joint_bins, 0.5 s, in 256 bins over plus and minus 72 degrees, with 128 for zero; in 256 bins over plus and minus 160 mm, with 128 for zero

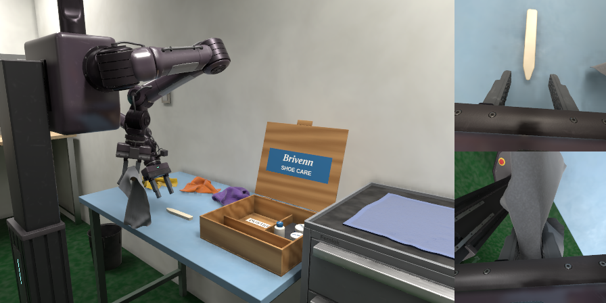R joints 100 13 -120 137 -57 -2 -35, 178 -48 196, -21 2 -98, 87 -46 -19, 26. L joints 61 43 -103 105 -34 -10 50, 371 28 78, 3 -52 -85, -100 -5 0, 54. Torso joints 859. Base. Camera -363 -1035 523, 71 68 -21, 69 -72 0

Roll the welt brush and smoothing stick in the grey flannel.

126 122 126 124 134 135 96 37 126 120 128 122 127 125 131 114 128 128 128 128
